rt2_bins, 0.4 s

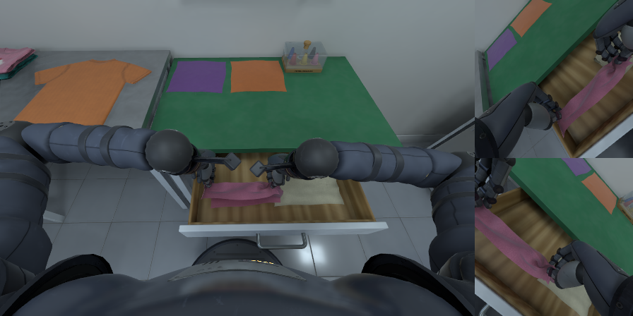R 336 -109 780, -26 -1 -97, 95 19 -26, 0, tips 19 45 121, 22 59 124, 5 49 126, -13 48 122, -28 50 109. L 333 80 809, -26 0 -97, -95 15 26, 0, tips 17 -40 124, 22 -51 126, 5 -45 124, -12 -47 122, -27 -49 110. Base. Head 0 57. Camera 120 0 1264, 54 0 -84, 0 -100 0

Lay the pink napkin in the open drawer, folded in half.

0 148 128 109 129 107 127 255 128 128 128 128 128 128 128 128 128 128 128 128 128 128 128 148 128 109 128 106 128 254 128 128 128 128 128 128 128 128 128 128 128 128 128 128 128 128 128 128 128 128
